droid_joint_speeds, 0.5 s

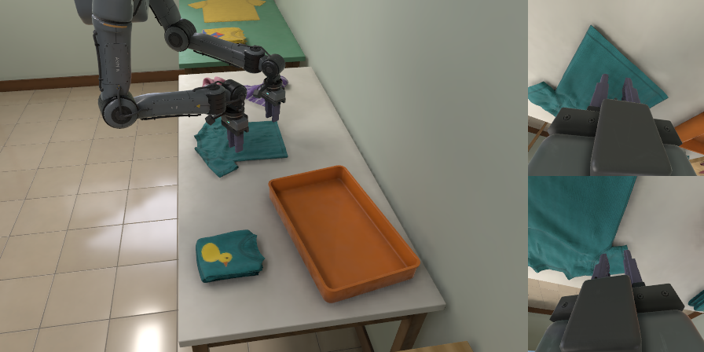R joints -15 5 -15 104 -16 -88 4, 317 -148 82, 0 0 -100, 47 -88 0, 28. L joints 18 -7 -25 64 -10 -84 63, 483 27 81, 0 0 -100, 46 -89 0, 28. Torso joints 608. Base. Camera 189 -1362 933, 14 76 -63, 98 -18 0

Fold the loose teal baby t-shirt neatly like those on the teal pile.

[0.00, 0.00, 0.00, 0.00, 0.00, 0.00, 0.00, 0.70, 0.00, 0.00, 0.00, 0.00, 0.00, 0.00, 0.00, 0.70, 0.000, 0.056, 0.112, -0.576]
